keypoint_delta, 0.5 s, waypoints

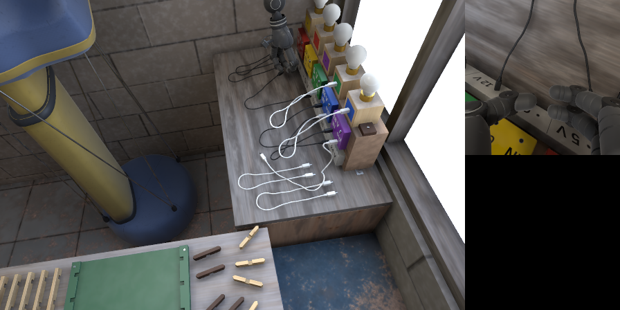R 137 819 987, 18 95 -27, -42 32 85, 15, tips 0 -20 158, 15 18 160, -15 18 160. Camera 1683, -8 81 58, 100 10 0

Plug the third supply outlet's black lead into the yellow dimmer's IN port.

R502514549467525569447502560t500500500i500500500m500499500
